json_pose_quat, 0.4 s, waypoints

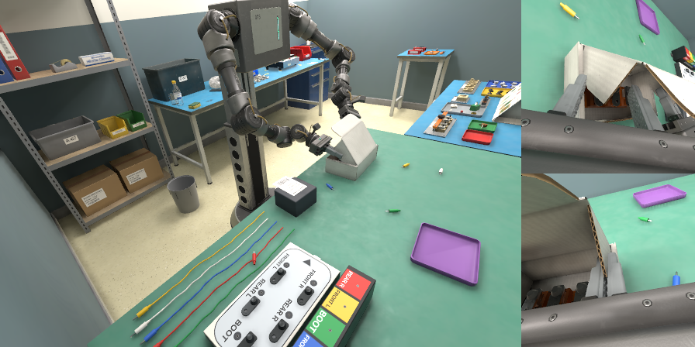R 566 -124 101, 96 -1 -28, 0 -100 2, 2. L 554 83 127, 67 -52 -53, -26 -83 49, 57. Base. Camera 941 -1015 645, -58 61 -54, 77 63 -11
{"right": {"position": [0.566, -0.124, 0.101], "rotation": [0.008, 0.799, 0.003, 0.601], "gripper": 0.002}, "left": {"position": [0.554, 0.083, 0.127], "rotation": [0.290, 0.874, -0.020, 0.390], "gripper": 0.057}, "base": [0.000, 0.000, 0.000]}

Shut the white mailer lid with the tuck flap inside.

{"right": {"position": [0.566, -0.124, 0.100], "rotation": [0.007, 0.799, 0.003, 0.601], "gripper": 0.000}, "left": {"position": [0.515, 0.105, 0.150], "rotation": [0.308, 0.895, 0.120, 0.298]}}
